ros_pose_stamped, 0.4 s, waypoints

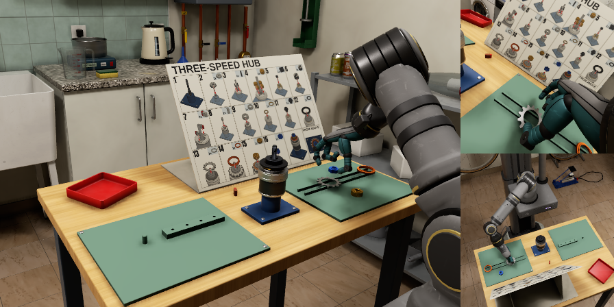R 506 -248 44, -5 28 -96, 100 1 -4, 35, tips 13 7 94, 13 72 94, 5 36 62. Base. Camera -108 461 422, 76 -54 -36, -57 -82 3
pose: {position: {x: 0.5062, y: -0.2482, z: 0.0443}, orientation: {x: -0.697, y: -0.702, z: -0.085, w: 0.117}}
gripper: {position: 0.0345}
thumb: {thumb_x: 0.0130, thumb_y: 0.0069, thumb_z: 0.0940}
index: {index_x: 0.0132, index_y: 0.0716, index_z: 0.0943}
middle: {middle_x: 0.0052, middle_y: 0.0364, middle_z: 0.0622}
base: {forward: 0.0000, left: 0.0000, turn_left: 0.000}

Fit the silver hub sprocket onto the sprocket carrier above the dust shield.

pose: {position: {x: 0.5087, y: -0.2643, z: 0.0265}, orientation: {x: -0.701, y: -0.699, z: -0.083, w: 0.113}}
gripper: {position: 0.0341}
thumb: {thumb_x: 0.0131, thumb_y: 0.0068, thumb_z: 0.0939}
index: {index_x: 0.0133, index_y: 0.0717, index_z: 0.0942}
middle: {middle_x: 0.0052, middle_y: 0.0364, middle_z: 0.0623}
base: {forward: -0.0002, left: 0.0002, turn_left: 0.000}
